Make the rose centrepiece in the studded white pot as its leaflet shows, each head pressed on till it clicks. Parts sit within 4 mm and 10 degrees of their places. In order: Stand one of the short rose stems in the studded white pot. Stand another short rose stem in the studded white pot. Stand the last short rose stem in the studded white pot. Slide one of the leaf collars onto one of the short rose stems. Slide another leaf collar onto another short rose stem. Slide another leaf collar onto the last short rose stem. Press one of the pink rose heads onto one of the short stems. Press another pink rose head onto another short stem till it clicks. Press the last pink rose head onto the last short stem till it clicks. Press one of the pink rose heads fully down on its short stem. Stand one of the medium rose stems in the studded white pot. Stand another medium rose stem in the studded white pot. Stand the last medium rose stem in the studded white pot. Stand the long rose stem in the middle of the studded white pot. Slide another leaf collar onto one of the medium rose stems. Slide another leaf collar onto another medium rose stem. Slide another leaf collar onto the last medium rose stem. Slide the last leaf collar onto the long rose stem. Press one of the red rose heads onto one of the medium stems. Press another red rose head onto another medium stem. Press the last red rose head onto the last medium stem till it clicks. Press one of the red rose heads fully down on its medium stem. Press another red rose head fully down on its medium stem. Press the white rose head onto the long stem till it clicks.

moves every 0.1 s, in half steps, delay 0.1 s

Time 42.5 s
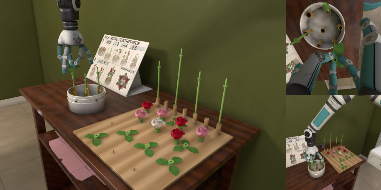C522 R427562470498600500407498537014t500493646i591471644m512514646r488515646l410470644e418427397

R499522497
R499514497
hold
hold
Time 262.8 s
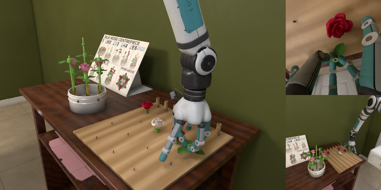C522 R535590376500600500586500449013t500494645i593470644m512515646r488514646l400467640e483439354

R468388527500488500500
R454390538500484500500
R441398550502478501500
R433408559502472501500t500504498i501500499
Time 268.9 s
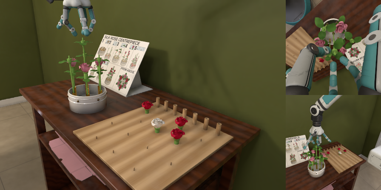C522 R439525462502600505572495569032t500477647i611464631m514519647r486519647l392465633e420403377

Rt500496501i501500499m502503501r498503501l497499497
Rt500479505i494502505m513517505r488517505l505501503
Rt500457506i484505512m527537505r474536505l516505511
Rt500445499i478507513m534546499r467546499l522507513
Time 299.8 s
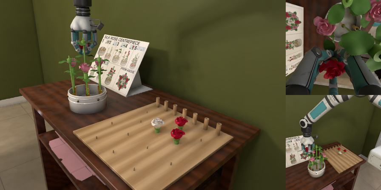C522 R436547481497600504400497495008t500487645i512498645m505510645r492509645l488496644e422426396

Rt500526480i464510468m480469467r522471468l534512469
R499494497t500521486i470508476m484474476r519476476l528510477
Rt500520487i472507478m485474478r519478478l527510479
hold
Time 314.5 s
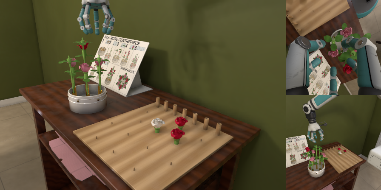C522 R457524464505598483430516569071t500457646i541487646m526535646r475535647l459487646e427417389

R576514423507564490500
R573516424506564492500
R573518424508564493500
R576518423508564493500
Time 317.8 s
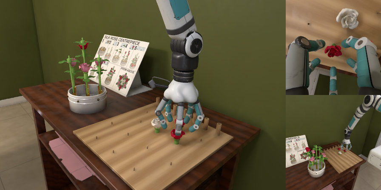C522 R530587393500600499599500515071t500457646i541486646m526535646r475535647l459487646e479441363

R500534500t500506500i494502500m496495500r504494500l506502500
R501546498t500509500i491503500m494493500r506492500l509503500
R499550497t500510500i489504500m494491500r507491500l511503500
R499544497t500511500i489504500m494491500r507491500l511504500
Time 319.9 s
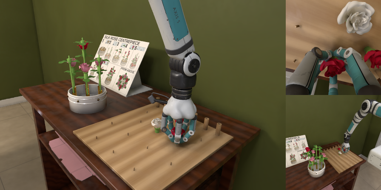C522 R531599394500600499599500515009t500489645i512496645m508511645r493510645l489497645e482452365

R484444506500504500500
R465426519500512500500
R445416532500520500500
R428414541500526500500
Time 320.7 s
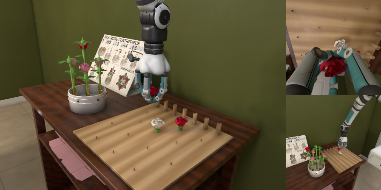C522 R504566409500600500598500482009t500489645i512496645m508510645r493510645l489497645e461420370

R404438554500534500500
R404438554502534501500
R404438554501534503500m477469466r523467463
R404440554499534502500
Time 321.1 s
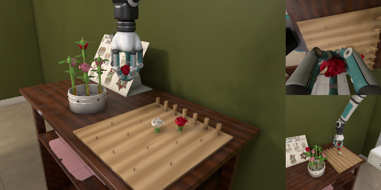C522 R482553422500600500590500457009t500489645i512496645m508510645r493510645l489497645e445409372

R404440554499536502500
R404438554501536503500
R404438554501534503500
R404442554500534500500
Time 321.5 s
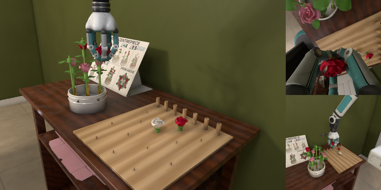C522 R460539435500600500576500435009t500489645i512496645m507511645r493510645l489497645e431402371

R401448555500536500500
R398458558501538503500
R399474556501536503500
R413506550502532501500
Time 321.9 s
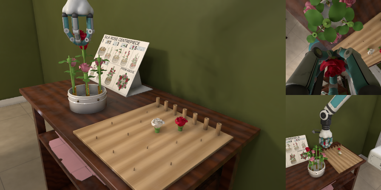C522 R438531448500600499555500416009t500489645i512496645m507511645r493510645l489497645e420400373

R431538538502526501500
R462548520501514503500
R487540505501506503500i463513464m477470467r524468462l536513464
R497522496
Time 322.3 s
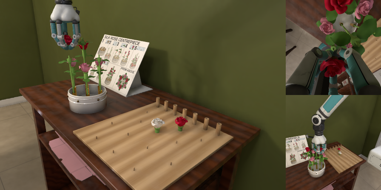C522 R428539454499600499544500410009t500489645i512496645m507511645r493510645l489497645e417405380

hold
hold
hold
R501498498
hold
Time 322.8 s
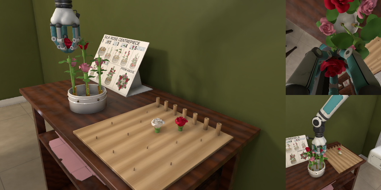C522 R428540453499600500543500410009t500489645i512497645m507511645r493510645l489497645e417406381

hold
R502498496
hold
hold
hold
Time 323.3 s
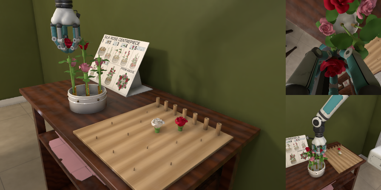C522 R428541454499600500543500410009t500489645i512497645m507511645r493510645l489497645e417407381

hold
R499506497501500498500
R497516496
R497520496499500497500
R500518496
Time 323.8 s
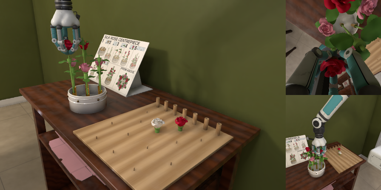C522 R428543453500600500543500410009t500489645i512497645m507511645r493510645l489497645e417408383

R504514500
R510508502
R507508503
R503508499
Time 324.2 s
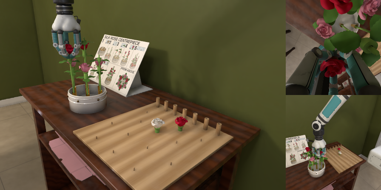C522 R429546454501600499543499410009t500489645i512497645m507511645r493510645l489497645e418410384

R500508496
hold
hold
R500512496
R500516496t501526479i462513463m478470468
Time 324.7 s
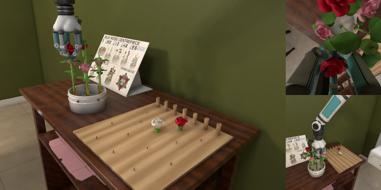C522 R429547455501600500543500410009t500489645i512497645m507511645r493510645l489497645e418410385

R499520493
R499520493t500527479i462512465m477468465r523467464l537511465
hold
hold
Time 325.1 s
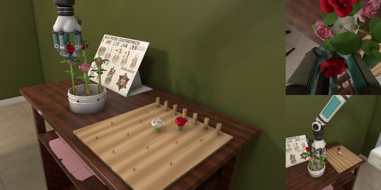C522 R429547455501600500543500410008t500489644i512496645m508511645r494510645l489497644e418411385

R501506494499500506500
R501494494499500513500
R500494496
hold
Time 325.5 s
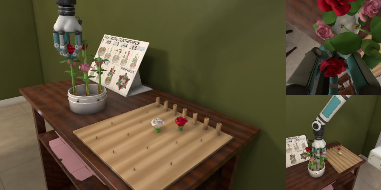C522 R429547455496600499543501410009t500489645i512496645m508510645r493510645l489497645e419411385

hold
hold
hold
R498496495
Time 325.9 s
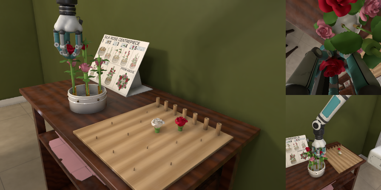C522 R429546454496600499543501410009t500489645i512496645m508510645r493510645l489497645e419410384

hold
hold
Rt500527478m478469465l537512463
hold
Rt500525481i465511468m479470469r522470467l535511467
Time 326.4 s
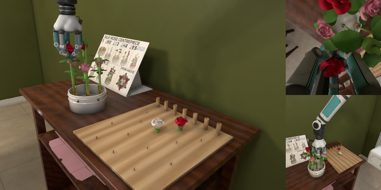C522 R429546454496600499543501410009t500489645i512496645m508510645r493510645l489497645e419410384

R501500498t500520485i470509476m483476477r519474475l529510475
R501504498t500515490i477507484m487482485r515480483l523507483
R500502496505500494500t500509495i485505491m491488492r510487490l515505490
R498500495509500485500t500506497i490504495m494493496r506491494l511503494
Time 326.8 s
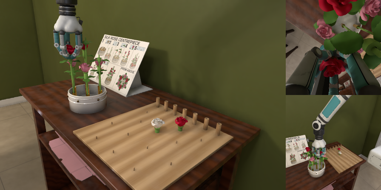C522 R429547454498600501543502410010t500487645i512495646m508510645r493510645l489497645e418410384

R495500496t500505498i492503496m496495497r505493496l508503496
R497500496502500496500t500503498i494503497m497497498r503495497l506502497
Rt500503498i495502497m498498498r502496498l505502497
Rt500502499i496501498m498498499r502497499l504501498
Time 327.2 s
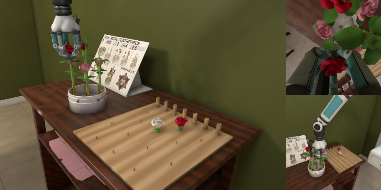C522 R429547454503600503543502410012t500487646i513495646m509511646r493511646l488496646e417409383

Rt500501499i497501498m499499499r501498499l503501498
R501500498t500501500i497501499l502501499
Ri498501499r501498499l502500499
Rt500501500m499500500r501499499
R501502498l501500499
hold
Rr500499500l501501500
R499498497
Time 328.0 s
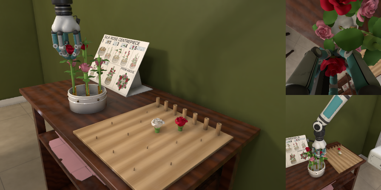C522 R429546454503600503543502410014t500486646i514495646m509513646r492512646l487496646e417409383

Rm500499500
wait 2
Ri498500499
R499498497
hold
Rm499499499
hold
Ri499501500r501499500
Rt500501500i499500500m500500501r500499500l501500500
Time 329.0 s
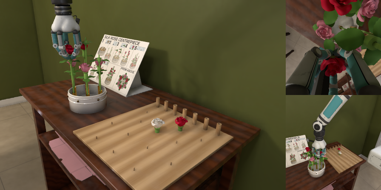C522 R429546454503600503543502410014t500486646i514495647m509513646r492512647l487496646e417409383

Rt500499500i501500500r500501500l499500500
Rm501501500r499501500
Rt500498500i501499500l498500500
Rt500498500i502499500m501502500r499501500l498499500
Rt500498500m501502500r499502500l498499500
Rm501501500r498502500l498499500
Rt500499500l498499500
hold
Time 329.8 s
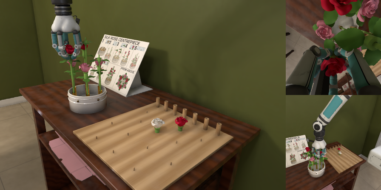C522 R429546454503600503543502410020t500483646i517494647m511515647r490515647l484495646e417409383

hold
R503498495510500489500t500497500i502500500m501502500r499501500l498499500
R502498492518500480500t500494500i506499500m503504500r497504500l494498500
R497496492519500483500t500491500i509497500m505507500r495507500l491497500
R494494493515498487500t500490500i510497500m506509500r493509500l489496500
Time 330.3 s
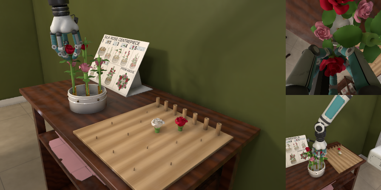C522 R429546454512599512544505410027t500478646i520494647m513517647r488517647l480494646e414406381

R494496493509498491500t500489500i511496500m507510500r493510500l489496500
R494498493507500494500t500489500i511496500m507510500r493510500l489496500
Rt500489500i512496500m507510500r493510500l489496500
Rt500489500i512496500m507510500r493509500l489496500
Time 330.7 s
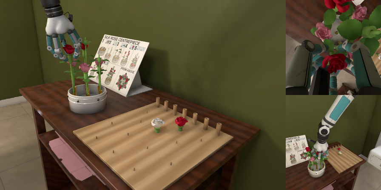C522 R428546453518597519545509411054t500465646i533489647m520528647r480528647l467489646e412404379

Rt500490500i510497500m506509500r494509500l490497500
Ri507498500
Rm502503500
Rr499501500
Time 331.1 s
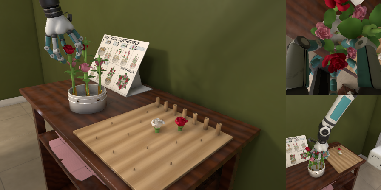C522 R428546453518597519545509411076t500454646i543486647m527537647r474537647l457486646e412404379

R500496496
R497492492501494498500
R496484489501490498500
R498474490500492500500
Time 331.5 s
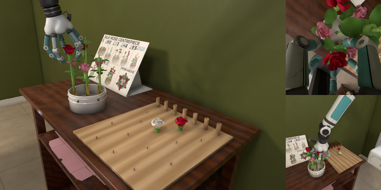C522 R428545453518596520547509412078t500453646i545486647m527538647r473538647l456486646e412404379

R500466496500494500500
R499460497500494500500
R499454497
R500456496500496500500
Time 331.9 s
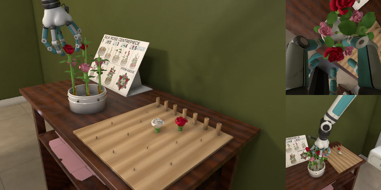C522 R428538452517596520551509415078t500453646i545486647m527538647r473538647l456486646e412400374

R500464496500494500500
R501478498
R501492498
hold
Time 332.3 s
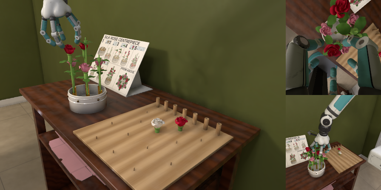C522 R428531452516596521554509416078t500453646i545486647m527538647r473538647l456486646e412397369

hold
hold
R508484493500496500500t500501500i498500500m499498500r501498500l501500500
R520472490498492499500t500505500i495501500m497496500r503496500l504501500
R542476482496484500500t500508498i489504497m493490497r507490497l511504498
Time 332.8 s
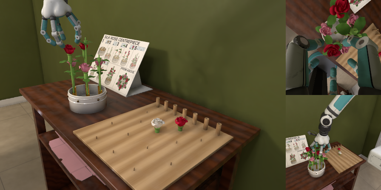C522 R429530452516596521555509417077t500453646i545486647m527538647r473538647l456486646e412396368

R562488476492476498500t500501500i499501500m499499500r501499500l500500501
R577502472491470496500t500500501i500500501m500500501r500500501l500500501
R585512469491466496500t500499501m502502501r498502501
R588518468490464498500
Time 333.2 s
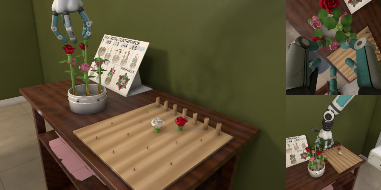C522 R441528447514597518568504427068t500457646i540487646m524533646r476533646l460487647e417395365

R588520468490464498500
R591524465490462498500
R591526465492462498500
R594528465492462498500
